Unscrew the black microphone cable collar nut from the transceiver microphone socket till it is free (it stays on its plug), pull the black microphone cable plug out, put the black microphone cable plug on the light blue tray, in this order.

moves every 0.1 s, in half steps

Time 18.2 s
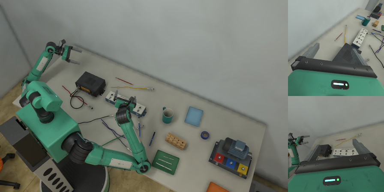C554 R477811480501531595593535488110e502875389 L386834582588548505503505400110e283875545

R500498497 L500498497
R500496497 L500496497
R500492497e500494500 L500492497e502492501
R500486497e498488499 L498484499e502486501
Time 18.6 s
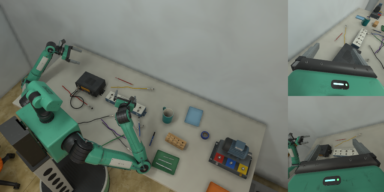C554 R477810480501531595593535487110e503874389 L386833583588548505503505400110e283875546

R500478497e497480500 L498476499e502478501
R500470497e497474500 L500470497e502472501
R500464497e497466500 L500464497e500464500
R500458497e498460499 L500458497e500460500
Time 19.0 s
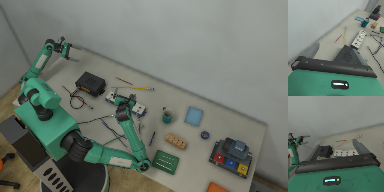C554 R477804480501531595593535487110e503868389 L386827583588548505503505400110e283869546

R498452499e500456503 L498452496e502456501
R498446499e503450505 L500446497e503450505
R500444497e505448507 L500442497e502448507
R500450497e503454502 L498448499e502452504
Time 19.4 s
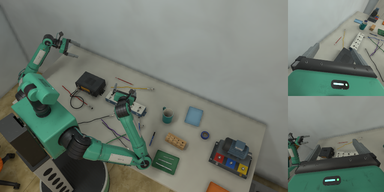C554 R477793480501531595593535487110e503858390 L386816582588548505503505400110e283858546

R500452497e502456501 L500452497e502456501
R498454496e500458500 L500456497e502458501
R498458496e498462499 L500458497e501460498
R500460497e497462498 L500458497e501460498
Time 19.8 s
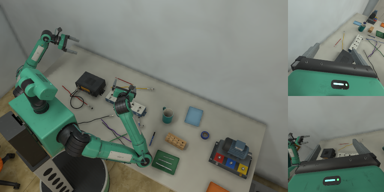C554 R477784480501531595593535487110e503848390 L386807583588548505503505400110e283849546

R500456497e497460500 L500454497e502456501
R500452497e499456502 L500452497e502454501
R500452497e499454502 L498452499e502454501
R500452497e500454500 L498452499e502454501
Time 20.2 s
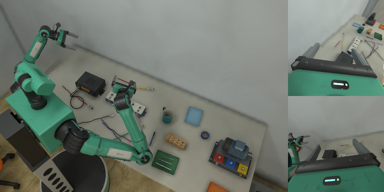C554 R477774480501531595593535487110e503839390 L386797583588548505503505400110e283840546

R500454497e500458500 L498454496e502456501
R500456497e500460500 L498456496e502458501
R500458497e497462500 L500458497e502460501
R498454496e499458502 L500454497e503456502
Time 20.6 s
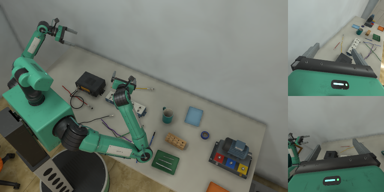C554 R477765480501531595593535487110e503830390 L386788583588548505503505400110e283831546

R498456496e500458500 L500454497e502456501
R500458497e500460500 L500456497e502458501
R500458497e499462502 L500458497e502460501
R500458497e499460502 L500458497e502460501
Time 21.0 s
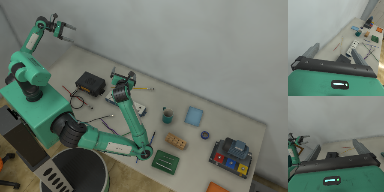C554 R477756480501531595593535487110e503821390 L386779583588548505503505400110e283822546

R498458499e498460499 L500458497e502460501
R497456498e500458500 L498454496e502458501
R498456496e499460502 L498456496e502458501
R501458496e497462500 L500458497e502460501
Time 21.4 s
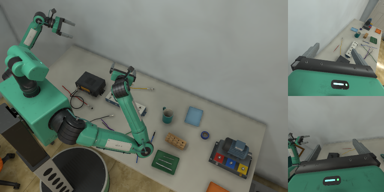C554 R477747480501531595593535487110e504812390 L386771582588548505503505400110e283813546

R500458497e497462500 L500458497e502458501
R500454497e500458500 L500454497e502456501
R500456497e500458500 L500454497e502456501
R500456497e498460499 L500456497e502458501
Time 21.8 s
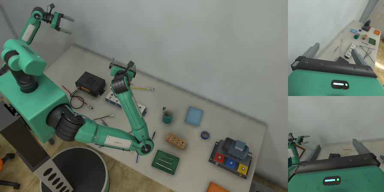C554 R477738480501531595593535487110e503803390 L386762583588548505503505400110e283804546

R498456496e499458502 L498454496e502456501
R498456496e497460500 L498456496e503458500
R500456497e498458499 L500454497e503456500
R500452497e500456500 L500452497e503454502
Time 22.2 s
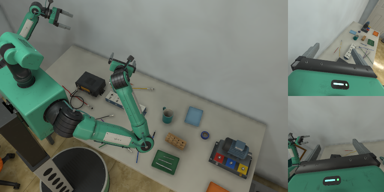C554 R477729480501531595593535487110e503794390 L386753583588548505503505400110e283795546

R500454497e500456500 L498454499e502454501
R498454496e499458502 L498454496e502456501
R498458496e497460500 L498456496e503458500
R500462497e495464496 L500460497e501460498
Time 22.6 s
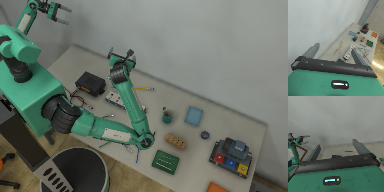C554 R477720480501531595593535487110e503785390 L386744583588548505503505400110e283786546

R500468497e492472494 L500470497e501466496
R500476497e495478496 L500476497e501476498
R498484496e498486499 L498482496e502484501
R500490497
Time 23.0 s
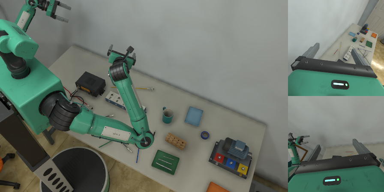C554 R477716480501531595593535487110e502780389 L386739582588548505503505400110e283781545

R500494497
hold
L500496497
hold
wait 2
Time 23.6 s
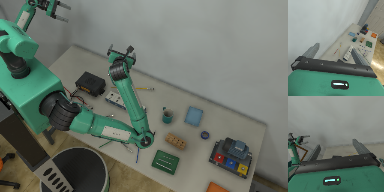C554 R477716480501531595593535487110e503780389 L386739583588548505503505400110e283780545

L505496494501502498500
L513496490501504496500e506502502
L522496484500508490500e503500500
L532494479501510486500e501502498
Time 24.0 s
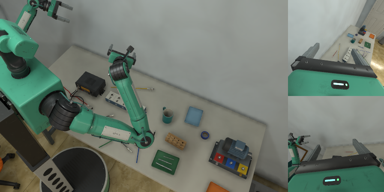C554 R477716480501531595593535487110e502779389 L389739581590543501499505400110e283780545

L538492474499512482500e503504500
L545492469499514479500e506506499
L550490468498514476500e506506499
L553490465497514472500e507506498
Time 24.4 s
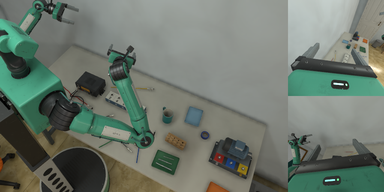C554 R477716480501531595593535487110e502779389 L400738575595529492490505401110e284781545

L554488463493512469500e507508498
L556488465491510465500e507510498
L556488468488506463500e508512496
L554492473486502463500e508512496
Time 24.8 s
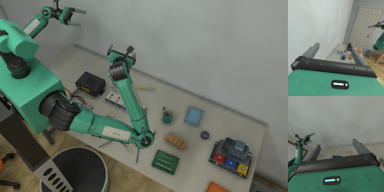C554 R477716480501531595593535487110e503779389 L412736569599504485485501401110e285783545

L550496481483496464500e509512495
L546504490479490466500e509514495
L543514500476484469500e509514495
L538528510474478472500e509514495
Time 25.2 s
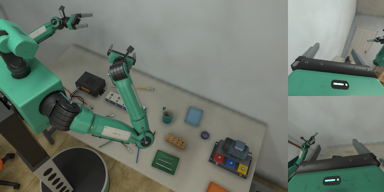C554 R477716480501531595593535487110e503779389 L422738568598479495493489401110e286785543

L535546520470472479500e509514495
L529566528469466488500e511514493
L524586531468462495500e508512493
L516608528469460504500e508512493
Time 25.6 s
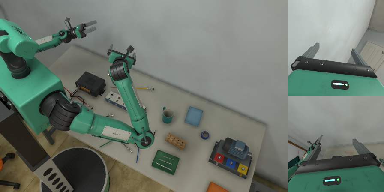C554 R477716480501531595593535487110e503779389 L428754574593474525515467407110e287788542

L509634527466458517500e507510495
L498650519469456527500e507510495
L485662509470456535500e507508495
L472672493472460542500e507508495
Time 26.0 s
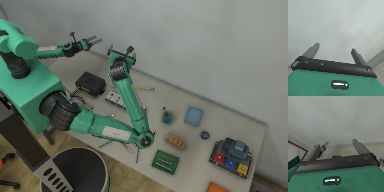C554 R477716480501531595593535487110e503779389 L427787577583500556550455426110e288790540

L459676481473464547500e505508497
L445676467475468554500e507508498
L433668455477472558500e508508496
L422656447479476562500e508508496
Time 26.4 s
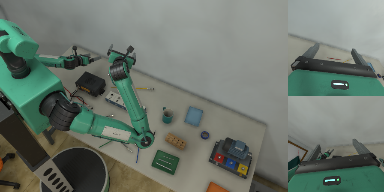C554 R477716480501531595593535487110e503779389 L414823570561540569579471447110e288792538

L414640438480480561500e507508495
L409624434483486560500e507508495
L409606434484490559500e507508495
L410588437485492555500e505508497
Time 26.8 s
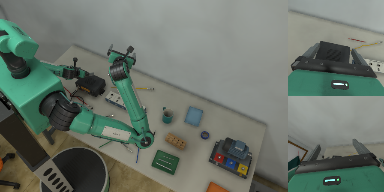C554 R477716480501531595593535487110e503779389 L395848556530568567590503457110e289794537

L414570441487494549500e505506497
L423556445490496543500e505506497
L435542454492498537500e505506497
L444532461491500531500e504504498
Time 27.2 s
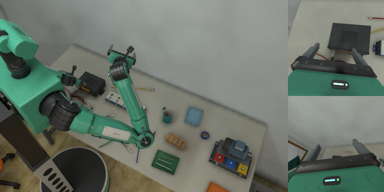C554 R477716480501531595593535487110e503779389 L380860545507578563587526457110e289795536

L457520471493500525500
L470512479496500518500
L483506486498500509500
L492502494
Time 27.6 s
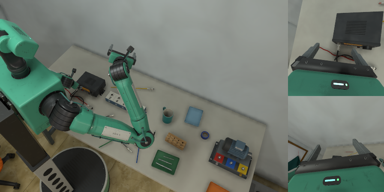C554 R477716480501531595593535487110e503779389 L374862542499580560583534456110e289795535

hold
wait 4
L498496499
hold
hold
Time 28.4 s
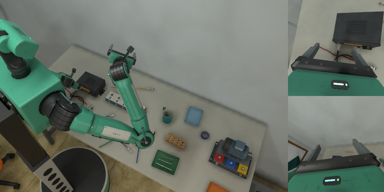C554 R477716480501531595593535487110e503779389 L374862542499580560583534456110e289795535

L500502497500500503468
L500522497506500512500
L502542497513500523460
L504556495518500532462
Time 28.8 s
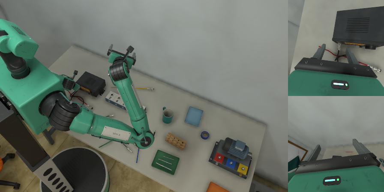C554 R477716480501531595593535487110e503779389 L375867542492577564580543458062e294799534

L505558494519500535468
L505554494517500534500
L504548495515500530500
L502538497511500521500
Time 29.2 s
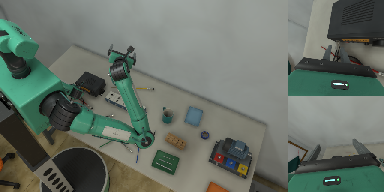C554 R478716480501531595593535487110e503779389 L376878541475564573567566465030e308808528

L502528497508500516500
L500514497505500509500
hold
hold
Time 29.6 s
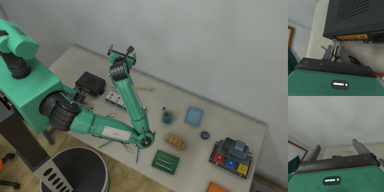C554 R478716480501531595593535487110e503779389 L376882540470559575561572468030e313810526

hold
L498500499
L499500502
L493504512
L489508524500500500497
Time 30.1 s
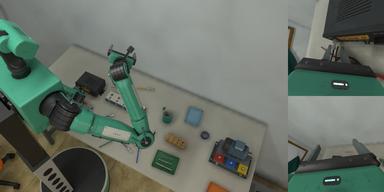C554 R478716480501531595593535487110e503779389 L376883542470559575561572468030e312810526

L486510527
L487512526
L490512520
L492510514
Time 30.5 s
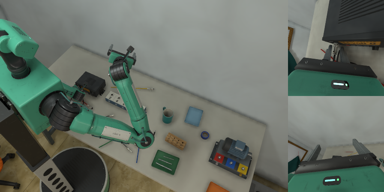C554 R477716480501531595593535487110e503779389 L374885547470559575561572468027e311809528

L495504506
hold
hold
L498498499498500499473
hold
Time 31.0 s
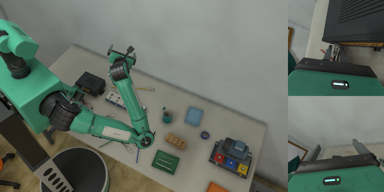C554 R477716480501531595593535487110e503779389 L373886548471559575562572468027e311809528

hold
hold
hold
hold
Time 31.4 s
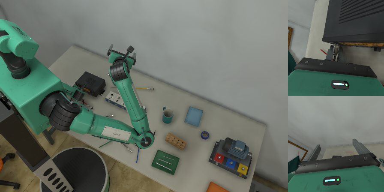C554 R477716480501531595593535487110e503779389 L373886548471559575562572467017e311808528

hold
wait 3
L500500497493500487500
L500500497487500472500
R497498498 L501500498484500465500
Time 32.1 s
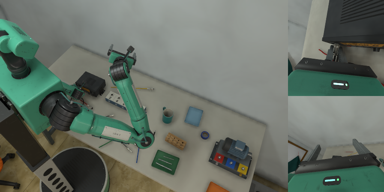C554 R478716480501531595593535488110e503779389 L373886548477565572568564464017e306807529

L501500498483498466500
L501498498483498466500
L501498498484500465500
L501498498484500465500
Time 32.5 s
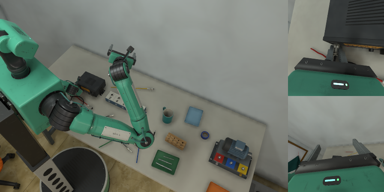C554 R477716480501531595593535488110e503780389 L374886548494578563581540457017e296802531

L501496498483498466500
L501496498483498466500
L500496500483498466500
L500496500486498466500
